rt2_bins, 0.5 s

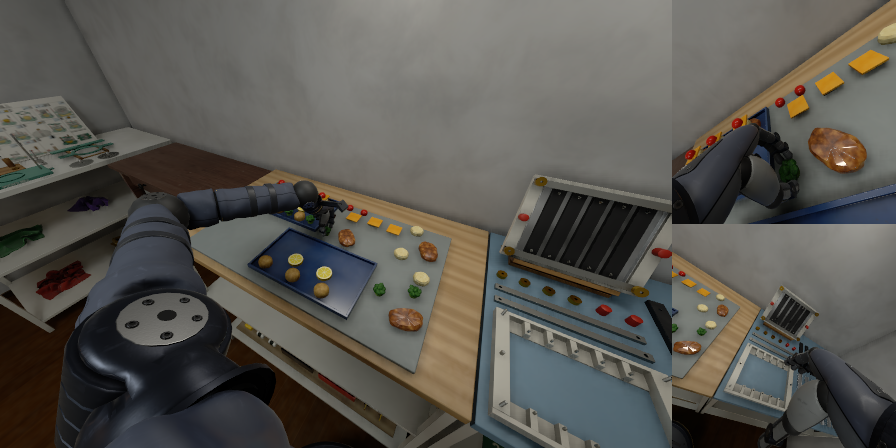R 334 -152 369, 0 0 -100, 100 0 0, 96, tips 15 -12 123, 21 106 124, 4 106 125, -13 107 122, -28 104 102. L 556 480 40, 0 0 -100, -93 -36 1, 30, tips 15 -22 125, 24 -67 126, 6 -67 125, -10 -40 62, -22 -39 56. Base. Camera 115 56 560, 59 50 -63, 65 -76 0

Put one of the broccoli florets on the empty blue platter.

0 128 128 128 128 128 128 0 128 128 128 128 128 128 128 128 128 128 128 128 128 128 128 85 126 158 128 128 132 215 128 128 128 128 128 128 128 128 128 128 127 128 129 127 127 128 128 128
